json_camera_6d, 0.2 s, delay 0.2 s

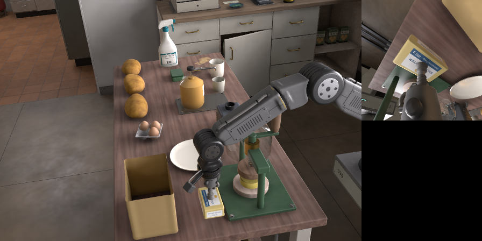R 92 236 1164, 8 84 53, -87 -20 44, 0. Camera 908, -8 -84 -53
{"arm": {"position": [0.092, 0.236, 1.164], "rotation": [-0.478, 0.497, -0.724, -0.875, -0.197, 0.442], "gripper": 0.000}}

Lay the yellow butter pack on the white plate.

{"arm": {"position": [0.084, 0.173, 1.220], "rotation": [-0.486, 0.496, -0.719, -0.871, -0.203, 0.448], "gripper": 0.000}}
